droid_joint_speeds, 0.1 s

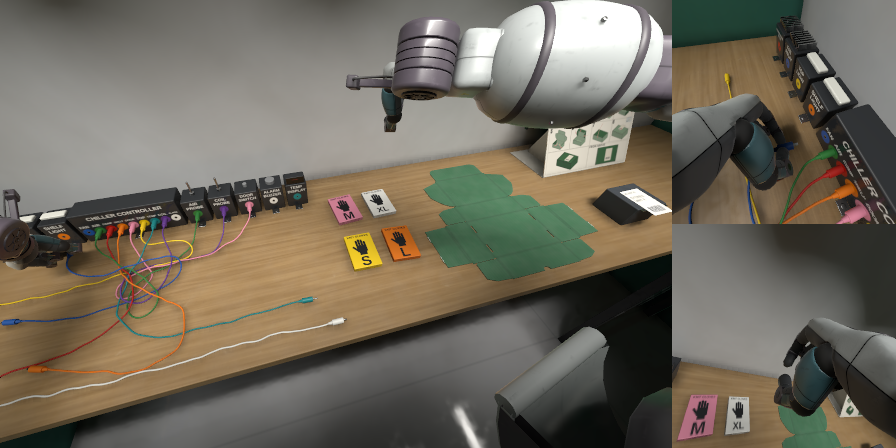R joints 128 76 -102 130 -142 88 -91, 661 -420 370, 29 -20 -94, 77 -53 35, 6, tips 24 40 133, 26 78 136, 9 54 93. L joints 79 47 -63 73 46 -65 116, 909 416 54, 38 -43 -82, -25 -90 36, 0, tips 25 -44 133, 27 -71 135, 9 -56 78. Torso joints 489. Base. Head -27 47. Camera 181 -35 654, 61 -31 -73, -45 -89 0

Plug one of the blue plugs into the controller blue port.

[0.01, 0.00, 0.01, 0.03, 0.00, 0.03, 0.01, 0.95, 0.000, 0.000, 0.000, 0.000, 0.000, 0.000, 0.000, 0.000, 0.000, 0.13, -0.28, 0.02, -0.46, 0.06, -0.20, 0.01, 1.00, 0.000, 0.000, 0.000, 0.000, 0.000, 0.000, 0.000, 0.000, 0.000, 0.000, 0.000, 0.000, 0.00, 0.00, 0.00]
